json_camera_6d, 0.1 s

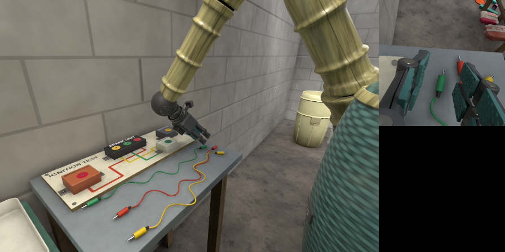R 45 39 782, 56 50 67, 61 30 -73, 42. Camera 1221, 2 -93 -36
{"arm": {"position": [0.045, 0.039, 0.782], "rotation": [0.563, -0.815, 0.135, 0.610, 0.299, -0.734], "gripper": 0.042}}

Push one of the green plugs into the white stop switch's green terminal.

{"arm": {"position": [0.045, 0.039, 0.782], "rotation": [0.563, -0.815, 0.135, 0.610, 0.299, -0.734], "gripper": 0.024}}
